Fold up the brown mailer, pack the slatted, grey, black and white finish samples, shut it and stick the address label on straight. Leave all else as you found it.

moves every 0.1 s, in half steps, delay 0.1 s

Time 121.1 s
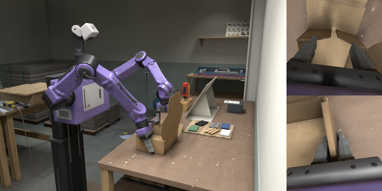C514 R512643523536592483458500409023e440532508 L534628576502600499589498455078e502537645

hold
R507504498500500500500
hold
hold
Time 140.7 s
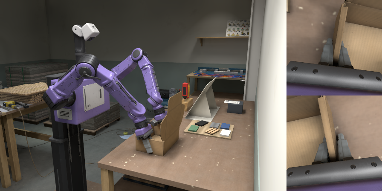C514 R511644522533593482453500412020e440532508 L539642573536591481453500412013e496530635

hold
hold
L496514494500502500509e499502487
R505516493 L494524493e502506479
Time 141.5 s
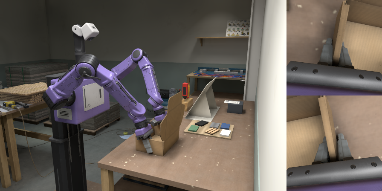C514 R510644523533593482453500412020e440532508 L538643573534593483454500411015e497531634

hold
L501518492499504491515
L503518497507506488500
L508518501516508481500
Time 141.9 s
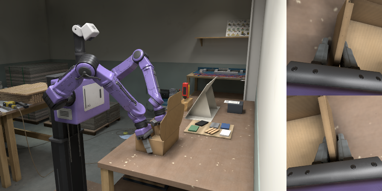C514 R510644523533593482453500412020e440532508 L537644573531593482456497410030e498532635

L513520505523510475500
L515522506526510474500
L513522505520510478500
L511524500514510482500
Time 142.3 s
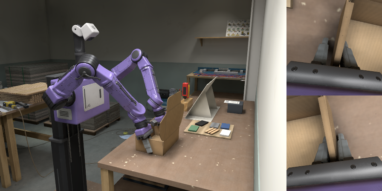C514 R510644523533593482453500412020e440532508 L538644575537593492456510411030e496531630

hold
hold
L504518489496512490500
R505514493 L502512484488512493500
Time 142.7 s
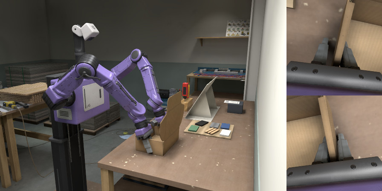C514 R510644523533593482453500412020e440532508 L538644575536593492457509410030e496531630

R505504493 L499504480484512496500
R505496493 L501496481484510496497
R505494493 L501494486488506493496
R504496495
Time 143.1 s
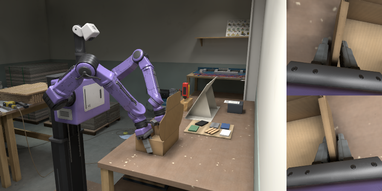C514 R511643522534592481452500412020e439532508 L538643573534592482452501412026e497531635

L502500494495500496497
hold
hold
hold
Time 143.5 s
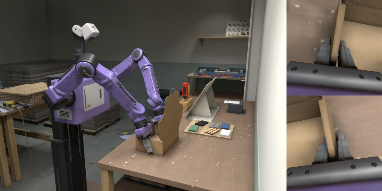C514 R511643522536591481453500412020e439531509 L538643572535592481452500412023e496530634

hold
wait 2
R504504500
hold
hold
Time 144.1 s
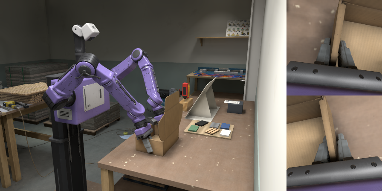C514 R511643522536591481453500412020e440531509 L538643572536592481452500412023e496530634

hold
R503504497 L503512499
R501504496500500500495 L503520499
L503522499
R501504496500500500495
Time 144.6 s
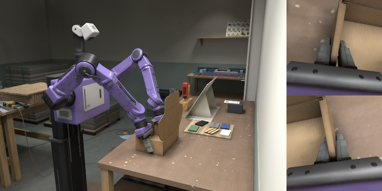C514 R511643522536591481453500412016e440531509 L538643572535592481452500412023e497531634

hold
hold
R503504497
R503504497498502499496
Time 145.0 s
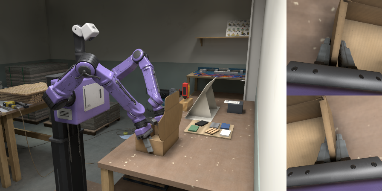C514 R511643522536591481453500412013e440531508 L537644572532593482454499411023e498532635

hold
hold
hold
R503504497500502500510
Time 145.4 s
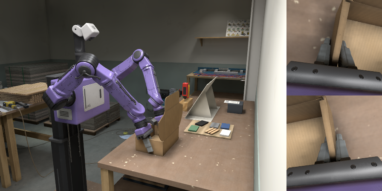C514 R511643522536591481453500412013e440531509 L537644572532593482455498411023e498532635

R503504497500502500508
hold
R503502497499500497500
hold
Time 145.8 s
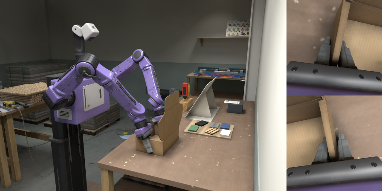C514 R511643522536592481452500412021e440531508 L537644572532593481455498411023e498532636

hold
hold
R501510498500500500497
R501518498
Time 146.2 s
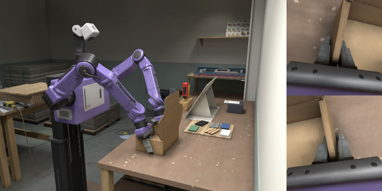C514 R511643522536591481453500412019e440531509 L537644572532593482455498411023e498532636

R501522496
R501524496498500499497
R503524497
R504522495497500497497
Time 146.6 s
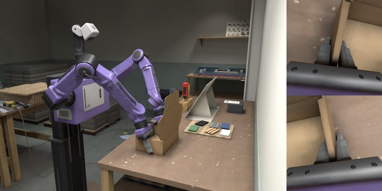C514 R511644522534592482453500412015e440532508 L537644572532593482454498411023e498532635

hold
R503518493496500494516
R502520490488500497500
R500520485482500502500e519498544
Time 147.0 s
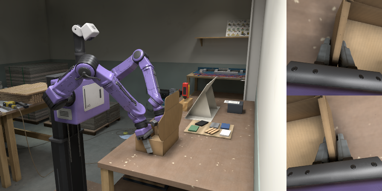C514 R510644522533593482453499412030e440533507 L537644573532593482455498411023e498532635

R499522480475500503500e524498555
R499524476473500504500
R501524481477500499500
R502526484484500496500
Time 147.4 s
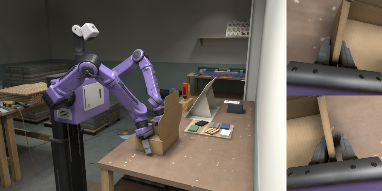C514 R509644520526592472453487412030e443532513 L537644573532593482455498411023e498532635

hold
R504524489
R509520495501500487500
R511514500509500482500 L509512495
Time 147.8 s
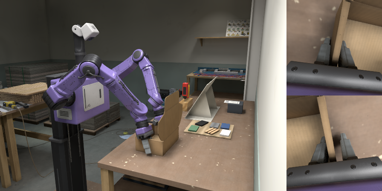C514 R509644520526592472454487412030e443532513 L537644573532593482455498411023e498532635

R514504503513500479500 L509504495
R513496505513500479497 L509498495
R510496502508500484496 L509496495
R508498501504498489497
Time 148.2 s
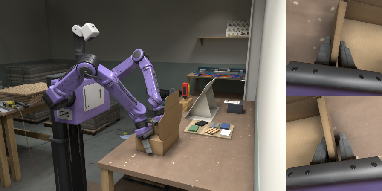C514 R510643522533592480452499412026e440532509 L537643572533593482452500412023e497531635

R505500498500498494500
R503502497498498495497 L505502498
hold
hold
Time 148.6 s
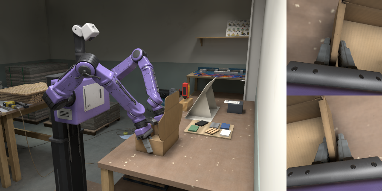C514 R511643522535592481453500412021e439531509 L538643572535592481452500412023e497531634

hold
R501482498 L503512497
R501464498500500500497 L503518497
R503462499 L503520497
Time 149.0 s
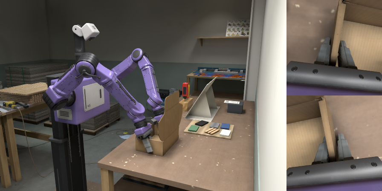C514 R511641522536591481453500412018e439531509 L538643572535592481452500412023e496530634

R503478499500500500497
hold
R503500497500500500497
hold
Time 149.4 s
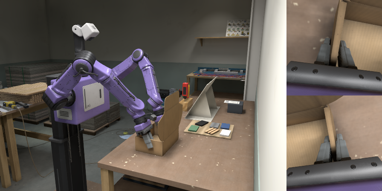C514 R511637522536591480453500412014e437528508 L537644572533593482452500412023e497531635

R501502498500500500497
R501502498500500500497
R503502499500500500497
hold
R503502499
